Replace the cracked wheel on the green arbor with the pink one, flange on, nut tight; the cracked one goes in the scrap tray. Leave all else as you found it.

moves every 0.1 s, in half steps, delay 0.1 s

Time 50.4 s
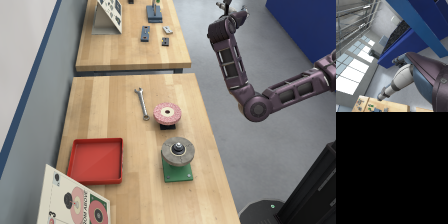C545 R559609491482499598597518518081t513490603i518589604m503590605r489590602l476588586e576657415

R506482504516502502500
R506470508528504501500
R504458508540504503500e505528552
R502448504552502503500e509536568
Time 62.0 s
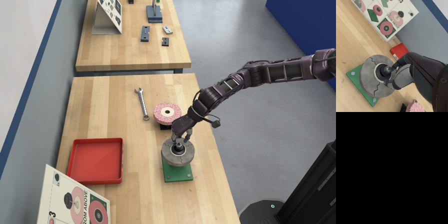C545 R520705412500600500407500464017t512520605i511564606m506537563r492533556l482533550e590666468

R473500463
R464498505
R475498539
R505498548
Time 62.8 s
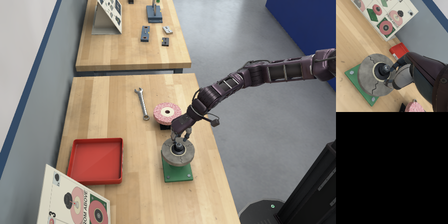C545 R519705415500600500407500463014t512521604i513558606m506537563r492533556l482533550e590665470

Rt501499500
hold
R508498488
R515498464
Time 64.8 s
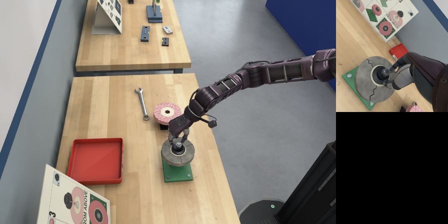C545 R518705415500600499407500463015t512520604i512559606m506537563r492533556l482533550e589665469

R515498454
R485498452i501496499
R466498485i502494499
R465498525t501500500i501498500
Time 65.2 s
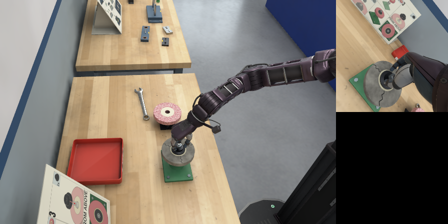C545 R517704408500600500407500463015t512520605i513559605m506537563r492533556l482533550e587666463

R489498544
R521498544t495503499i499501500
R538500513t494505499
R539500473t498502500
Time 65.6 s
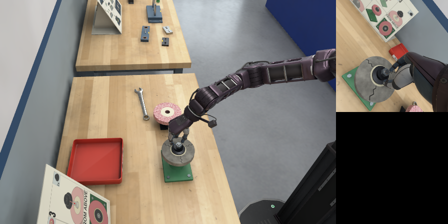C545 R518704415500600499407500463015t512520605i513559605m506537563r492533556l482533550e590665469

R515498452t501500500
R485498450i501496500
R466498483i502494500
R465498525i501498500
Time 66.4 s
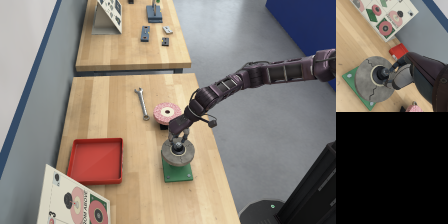C545 R519704415500600499407500463015t512520605i513558606m506537563r492533556l482533550e590665469

R515498454
R485500450t501500500i501496499
R466498483i502494499
R465498525i501499500e488484500
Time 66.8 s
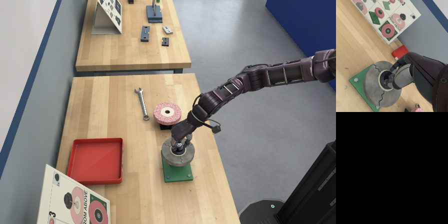C545 R517704407500600500407500463015t512520605i513558605m506537563r492533556l482533550e587667463

R489498546e505484530
R521498546
R538500513t494505499
R539498473t498502500i499500500
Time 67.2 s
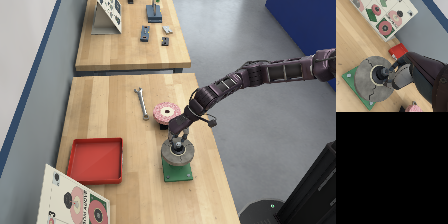C545 R518704415500600500407500463015t513520605i513559606m506537563r492533556l482533550e589665469

R515498452
R485500450t501500500
R466498483i502494499
R465498525i501498500
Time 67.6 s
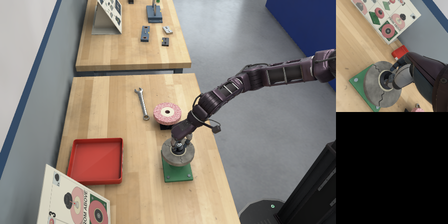C545 R517704407500600500407500463015t513520605i513559605m506537563r492533556l482533550e587666463

R477498542
R489498532t495502500
Rt492507499
hold
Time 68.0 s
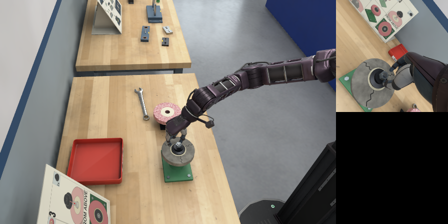C545 R514704413500600499407500463016t512519605i513558606m506537563r492533556l482533550e587665465

Rt500501500
hold
hold
hold
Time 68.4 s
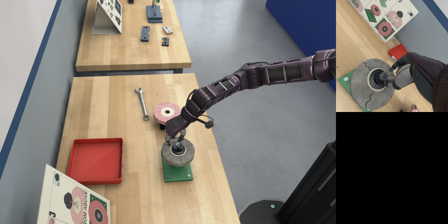C545 R514704413500600500407500463015t512520605i513558606m506537563r492533556l482533550e587665465

hold
R504498498
hold
hold
hold
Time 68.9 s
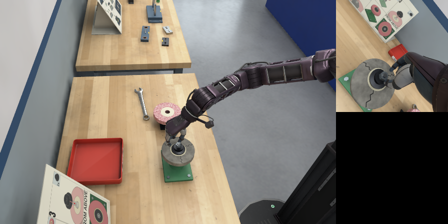C545 R514704413500600500407500463015t512520605i513558606m506537563r492533556l482533550e587665465

R524500507
R544498511
R546498489
R529498463
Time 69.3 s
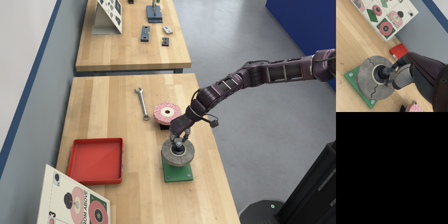C545 R520704414500600500407500463016t512520605i512561606m506537563r492533556l482533550e590665469

R499500452
R473498463i501493499
R464498503i500496499
R475498537i500499500
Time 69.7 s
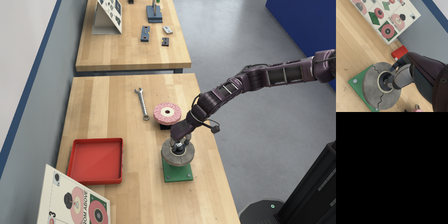C545 R516704408501600500407500463015t514519605i513558605m506537563r492533556l482533550e586666463

R505498546
R531500533i500501500
R540500493
R529498459
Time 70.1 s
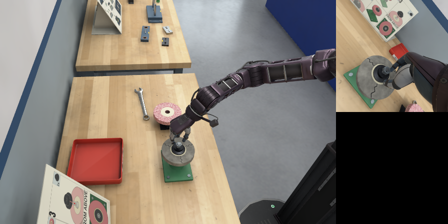C545 R519704414500600500407500463016t513520605i512560606m506537563r492533556l482533550e590665469

R499498450
R473498463i501493500
R464496505i501496500
R475498537i500499500
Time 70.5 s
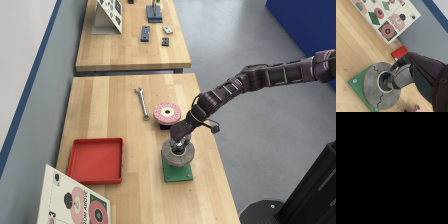C545 R516704408501600500407500463016t514519605i513558606m506537563r492533556l482533550e587666463

R507498546
R533500533t494504499
R540500493e514500522
R529498459t500501500
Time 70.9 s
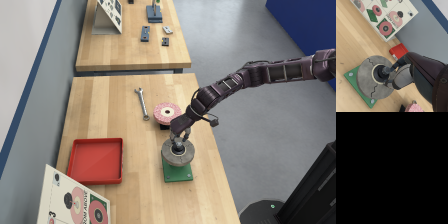C545 R520704414500600500407500463015t512520604i512560606m506537563r492533556l482533550e590665469

R499498450
R473498463i502494499
R462496503i501496499
R475498537i500499500
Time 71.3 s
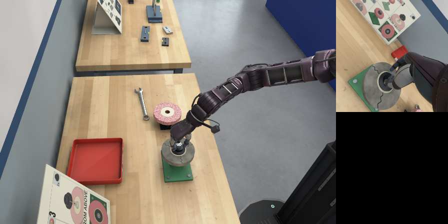C545 R516704408501600500407500463016t514519605i513558605m506537563r492533556l482533550e586665463

R507498546
R533500533t493504499
R540500493
R529498459t499501500
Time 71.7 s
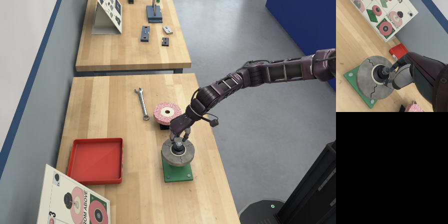C545 R519704414500600500407500463015t512520605i512560606m506537563r492533556l482533550e590665469

R499498450
R475498463t501499500
R464498505
R475500539
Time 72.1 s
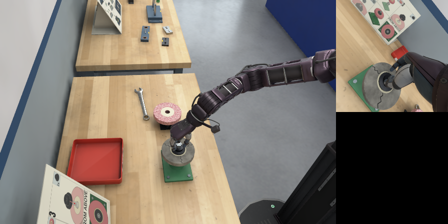C545 R516704408500600500407500463016t514519605i513559606m506537563r492533556l482533550e586666463

R505498546
R533498533t494504500
R542498493
R531498459t499501500
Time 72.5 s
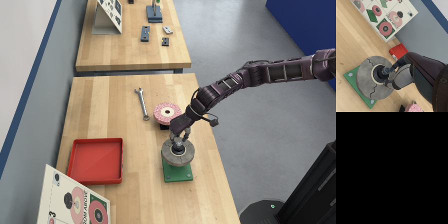C545 R520703414500600500407500463016t512520605i512560606m506537563r492533556l482533550e590665469

R499500450
R473500463i502493499
R462498503
R473498537i500499500
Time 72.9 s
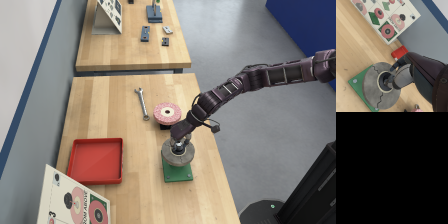C545 R516704408501600500407500463016t513519605i513558605m506537563r492533556l482533550e586666463

R507498546
R533498533
R542500493
R531498461e500504496
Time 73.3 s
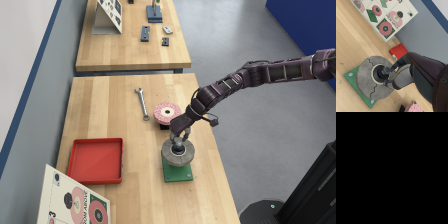C545 R519703414500600500407500463016t512520605i512561606m506537563r492533556l482533550e590665469

R505500466
R484500492i501493499
R482498508i500496499
R492498506i500499500
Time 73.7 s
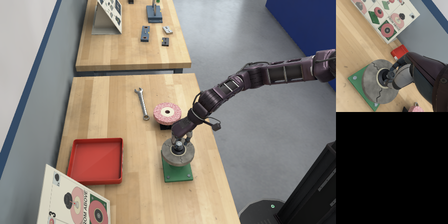C545 R518703411500600500407500463015t512520605i513558605m506537563r492533556l482533550e588665467

hold
Ri500501500
hold
hold
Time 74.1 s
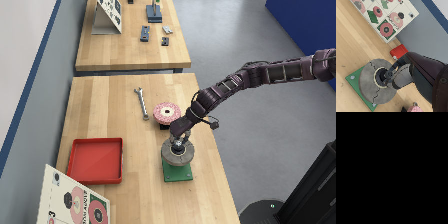C545 R518703411500600500407500463015t512520605i513558605m506537563r492533556l482533550e588665467

hold
hold
R500500498
hold
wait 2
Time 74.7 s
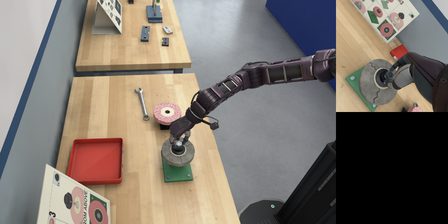C545 R517704411500600500407500463015t512520605i513559605m506537563r492533556l482533550e588665467

R504498498
hold
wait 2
R502498498500510500500
R502498498500520500500
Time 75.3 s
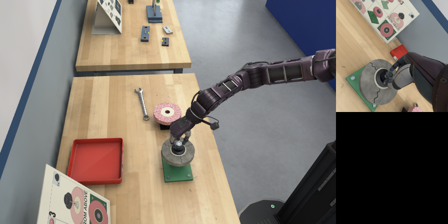C545 R518704411500600500406500465015t512520605i513559605m506537563r492533556l482533550e588665466

R502496498502528500500
R502496500502534500500
R500496498500534502500
R502498498500532500500e494502486
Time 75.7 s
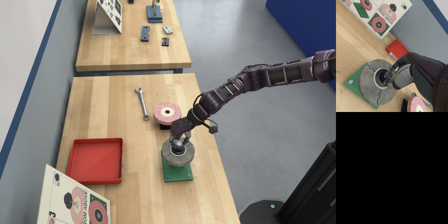C545 R518703411500600500401500486015t512520605i513559605m506537563r492533556l482533550e587667463

R502496498502528500500e488490492
R502496498502524500500e486484496
R502496498500520500500
R502498500500516500500e492490498
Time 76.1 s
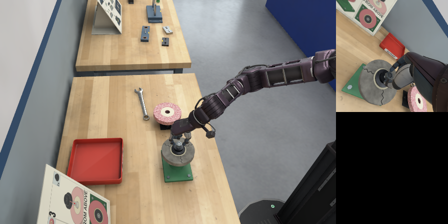C545 R517703411500600500400500503015t512520605i513559605m506537563r492533556l482533550e585665462

hold
hold
hold
Rt500506500i500496500
hold
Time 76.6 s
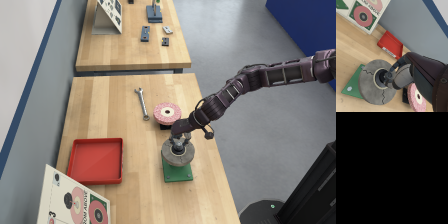C545 R517703411500600500400500507013t512521605i513558605m506537563r492533556l482533550e585665462

Rt500506500i500496500
Rt500506500i500496500
Rt500500499i500496500
Rt501505498
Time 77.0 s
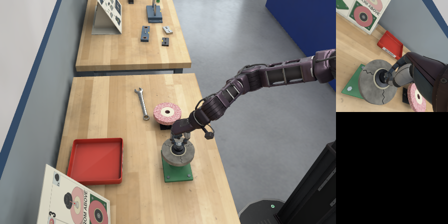C545 R518703411500600500400500507008t512525605i513554606m506537563r492533556l482533550e585665462

Rt502514495i502488496m500500498r500500498l500500498
Rt503523492i504481492m500500497l501500498
Rt503525490i504478490r500500497l501500498
Rm500500497l501500498
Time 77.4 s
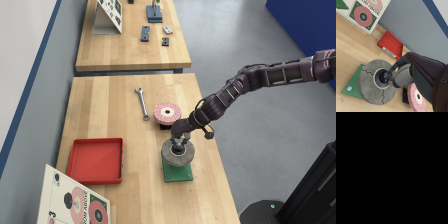C545 R518703411500600500400500507005t512527604i516552605m506537560r492533554l482533548e585665462

Rm500500497r500500498
Rr500500498l500500498
Rt507524491m500500497r500500498l500500498
hold
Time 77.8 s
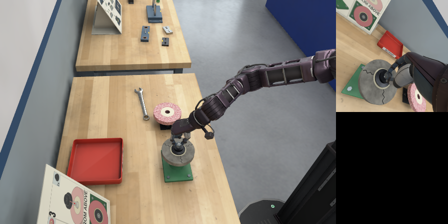C545 R518703411500600500400500507005t510527604i516552605m506537557r492533551l482533546e585665462

Rm500500497r500500498l500500498
hold
hold
Rt507524490m500501499r500501499l500501499
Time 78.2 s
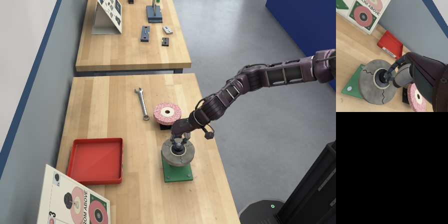C545 R518703411500600500400500507005t511527604i516552605m506537554r492533549l482533544e585665462

hold
hold
R502496498t508524490r500501499l500501499
Re496488506
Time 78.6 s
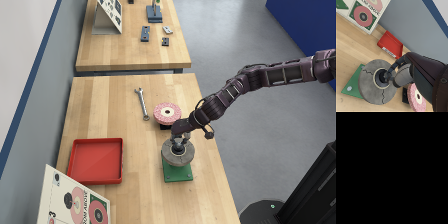C545 R518703411500600500400500507006t512527605i516552605m506538553r492534548l482534543e585665462

R502494496
R502492496e494484508
R502492496r499501499e494484508
R500488496e492482506
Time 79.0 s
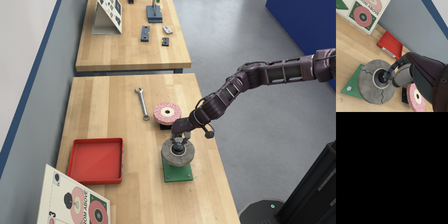C545 R518702411500600501400500507006t515526605i516552605m506538553r492535547l482535543e583662463

R502472496e490474510
R504458500498498500500e490464518
R513460528500488500500e507462548
R521474560500476500500t501524490r500501500
